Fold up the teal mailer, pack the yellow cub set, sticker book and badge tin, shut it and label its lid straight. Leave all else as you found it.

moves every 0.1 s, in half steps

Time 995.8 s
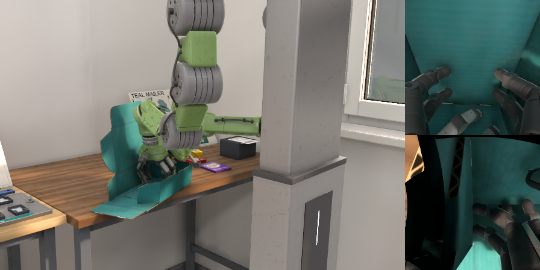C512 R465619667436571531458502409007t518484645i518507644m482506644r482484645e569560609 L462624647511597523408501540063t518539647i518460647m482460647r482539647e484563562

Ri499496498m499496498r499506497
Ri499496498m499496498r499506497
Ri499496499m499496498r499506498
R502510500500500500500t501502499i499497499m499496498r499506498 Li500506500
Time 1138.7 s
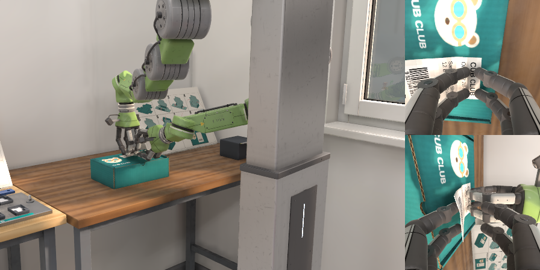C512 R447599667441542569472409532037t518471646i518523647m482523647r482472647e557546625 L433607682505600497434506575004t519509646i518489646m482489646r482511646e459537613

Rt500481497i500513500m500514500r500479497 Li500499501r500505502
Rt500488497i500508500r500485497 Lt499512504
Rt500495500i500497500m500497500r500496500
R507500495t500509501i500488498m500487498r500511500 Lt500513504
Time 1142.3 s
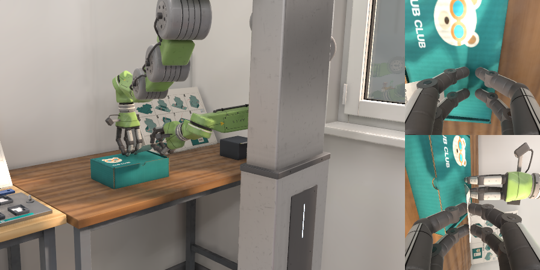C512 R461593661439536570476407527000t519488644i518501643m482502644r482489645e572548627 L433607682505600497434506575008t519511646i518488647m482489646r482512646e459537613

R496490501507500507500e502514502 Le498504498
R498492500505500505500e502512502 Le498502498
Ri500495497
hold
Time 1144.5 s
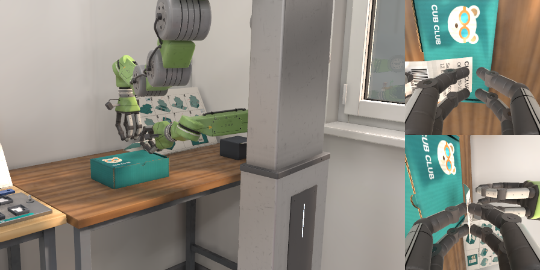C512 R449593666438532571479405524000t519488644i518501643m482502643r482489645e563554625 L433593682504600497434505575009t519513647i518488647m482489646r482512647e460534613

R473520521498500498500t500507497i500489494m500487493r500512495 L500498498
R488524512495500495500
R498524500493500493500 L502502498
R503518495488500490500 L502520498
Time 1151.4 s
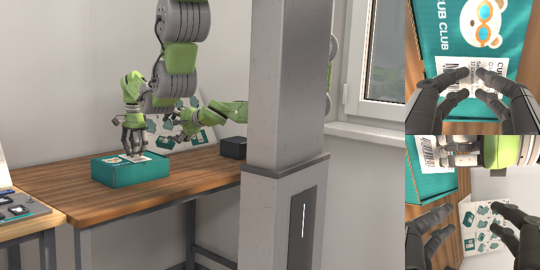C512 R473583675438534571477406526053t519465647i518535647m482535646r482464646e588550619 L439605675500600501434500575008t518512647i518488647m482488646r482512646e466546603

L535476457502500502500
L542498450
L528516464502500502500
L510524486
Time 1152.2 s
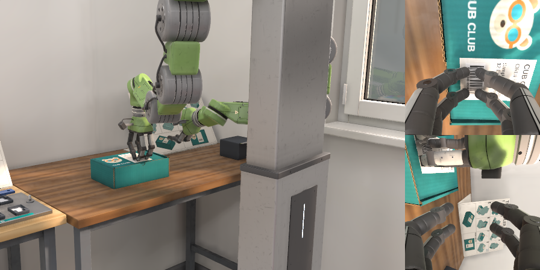C512 R473583675438534571477406526053t519465647i518535647m482535646r482464646e588552619 L445608668499600502434498575007t518511646i518488646m482488646r482512646e471551594

hold
L502508498
Li500499501
Lt501502501
L501492496t501509501i500493501m500493501r500507501
L501464496498500498500t501517501i500485501m500488501r500515501
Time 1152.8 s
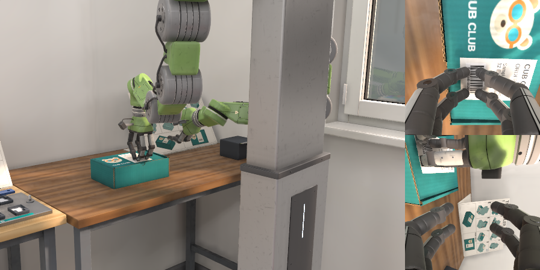C512 R474583675438534571477406526053t519465647i518535647m482535646r482464646e588552619 L446608668499600502434498575010t519513647i518487647m482487646r482513646e471551594

L492438487499496496500t500519500i500481500m500484500r500518500
L479426471503490495500t499517500i500482500m500482500r500518500
L467430453508482497500t499510499i500488499
L459434440508478499500t500504500
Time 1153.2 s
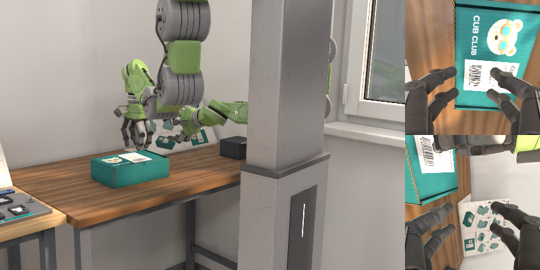C512 R473583675438534571477406526053t519465647i518535647m482535646r482464646e588552619 L442594663501600504429498570051t518534647i518468647m482469647r482532647e469548590

L454440435508476497500
L452440433509474496500i500499500
L452442433509474496500
L452440435510474498500
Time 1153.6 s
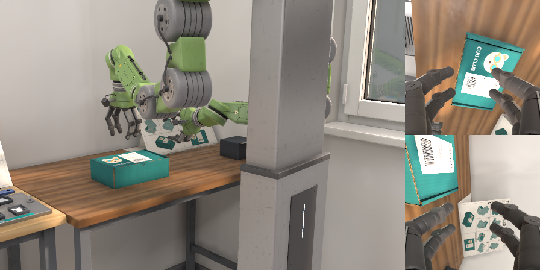C512 R473583675438534571477406526053t519465647i518535647m482535646r482464646e588552619 L432582650501599512418494556054t519535647i518465646m482466647r482535647e468546580

L463452450506480499500
L483476473
hold
L500500500
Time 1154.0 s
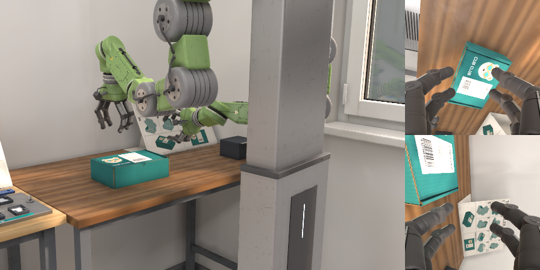C512 R473583675438534571477406526053t519465647i518535647m482535646r482464646e588552619 L427576643501599515413493549054t519535647i518465647m482465647r482535647e468543576

L500500500500500500500
hold
hold
hold
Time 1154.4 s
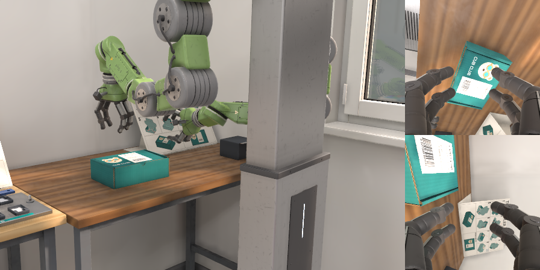C512 R473583675438534571477406526053t519465647i518535647m482535646r482464646e588552619 L427576643501599515413494549054t519535647i518465647m482465647r482535647e467543576

hold
hold
hold
hold
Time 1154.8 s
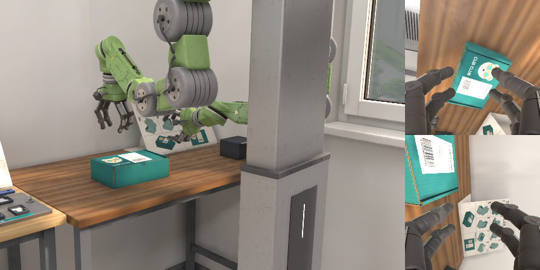C512 R473583675438534571477406526053t519465647i518535647m482535646r482464646e588552619 L427576643501599515413494549054t519535647i518465647m482465647r482535647e467543576

hold
hold
hold
hold
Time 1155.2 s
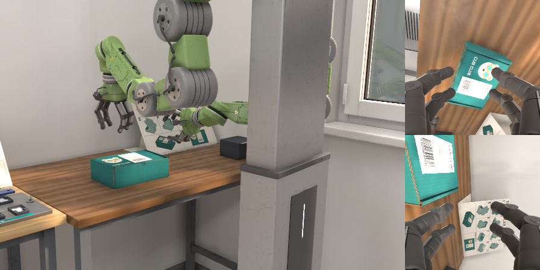C512 R473583675438534571477406526053t519465647i518535647m482535646r482464646e588552619 L427576643501599515413494549054t519535647i518465647m482465647r482535647e467543576

done
